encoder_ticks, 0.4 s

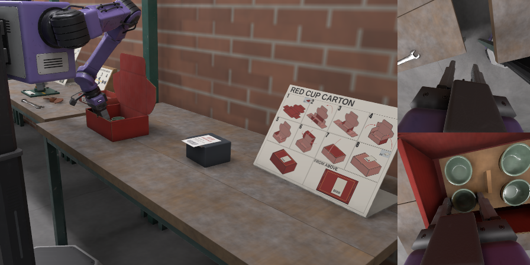R joints 104 -12 44 105 56 61 -61, 370 34 37, 32 -7 -94, -20 -98 0, 64. L joints 155 21 -36 136 -140 9 57, 305 424 143, 14 -1 -99, -60 -80 -8, 40. Torso joints 807. Base. Camera -601 -1311 509, 73 61 -31, 64 -77 2
3227,1915,2553,3238,2688,2745,1352,64,3807,2284,1636,3599,459,2149,2701,40,807,0,0,2048

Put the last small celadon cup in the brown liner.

3268,1931,2582,3267,2717,2760,1329,62,3809,2282,1635,3601,457,2150,2700,40,806,0,0,2048
